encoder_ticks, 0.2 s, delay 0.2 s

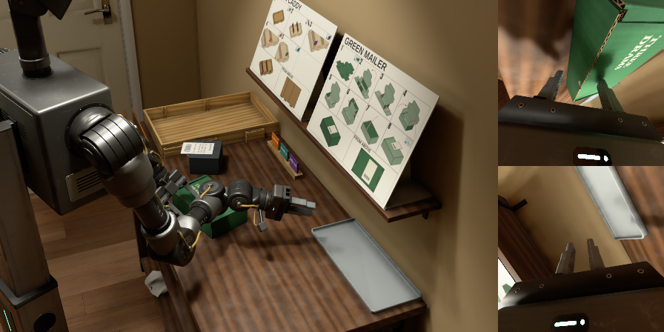R joints 15 1 -23 82 68 -22 -78, 610 -366 924, 69 -69 -23, 2 34 -94, 24. L joints 46 24 -93 106 -18 -47 21, 432 -24 841, 40 -53 -75, 86 -6 51, 65. Torso joints 841. Base. Camera -451 -1229 1969, 57 61 -55, 72 -69 0
2221,2062,1783,2982,2827,1797,1162,24,2570,2317,987,3255,1843,1510,2285,65,841,0,0,2048

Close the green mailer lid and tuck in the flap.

2221,2062,1782,2983,2827,1797,1162,24,2582,2319,1002,3279,1796,1496,2325,64,840,0,0,2048
